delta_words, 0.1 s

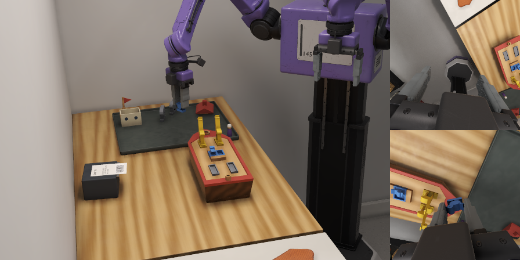R -81 702 1821, 0 100 0, -65 0 76, 35. L 355 493 1411, 0 100 0, -87 0 49, 94. Base. Camera 1739, -2 41 91, 100 4 0

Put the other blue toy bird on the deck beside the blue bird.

R right 21 up 27 near 25 ccw 25 close 18 L right 0 B500500500
